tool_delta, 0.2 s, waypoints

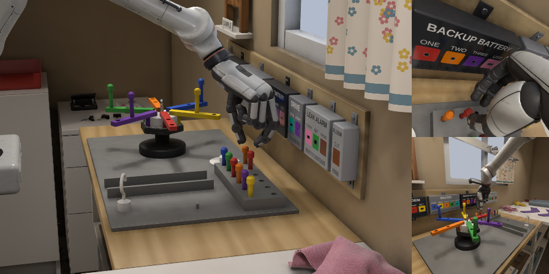R 107 465 1595, 0 100 0, 93 0 -36, 23, tips 21 44 177, 34 88 178, 9 89 178, -14 57 94, -30 55 84. Base. Camera 583, 0 28 96, 100 0 0

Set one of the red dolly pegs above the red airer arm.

R502496529500500500501t500500500m500500500r500500500l500500500 B500500500
